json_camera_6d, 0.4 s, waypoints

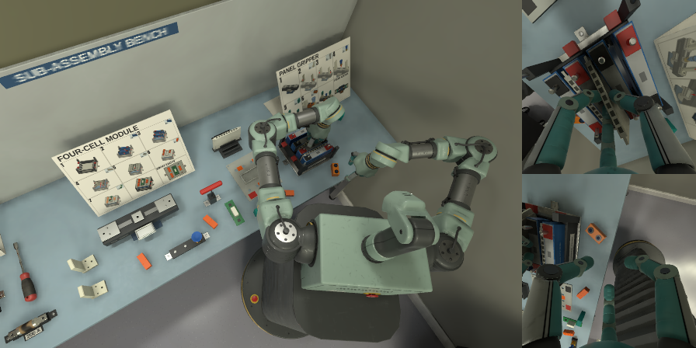R 370 -11 1194, -14 22 96, 22 96 -18, 52, tips 0 -34 147, 29 17 146, -29 17 146. L 217 -147 1294, -15 35 92, -51 -83 23, 15, tips 0 8 147, 10 -13 148, -18 -13 150. Base. Camera 1218, 10 -40 -91
{"right": {"position": [0.370, -0.011, 1.194], "rotation": [0.964, -0.188, 0.187, 0.223, 0.957, -0.184], "gripper": 0.052, "thumb": [0.000, -0.034, 0.147], "index": [0.029, 0.017, 0.146], "middle": [-0.029, 0.017, 0.146]}, "left": {"position": [0.217, -0.147, 1.294], "rotation": [-0.847, 0.437, -0.303, -0.510, -0.828, 0.234], "gripper": 0.015, "thumb": [0.000, 0.008, 0.147], "index": [0.010, -0.013, 0.148], "middle": [-0.018, -0.013, 0.150]}, "base": [0.000, 0.000, 0.000]}

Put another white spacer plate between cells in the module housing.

{"right": {"position": [0.371, -0.012, 1.195], "rotation": [0.964, -0.188, 0.188, 0.222, 0.957, -0.184], "gripper": 0.052, "thumb": [0.000, -0.034, 0.146], "index": [0.029, 0.017, 0.146], "middle": [-0.029, 0.017, 0.146]}, "left": {"position": [0.223, -0.145, 1.292], "rotation": [-0.849, 0.444, -0.288, -0.512, -0.825, 0.239], "gripper": 0.023, "thumb": [0.000, 0.012, 0.147], "index": [0.014, -0.017, 0.148], "middle": [-0.021, -0.017, 0.150]}, "base": [0.000, 0.000, 0.000]}
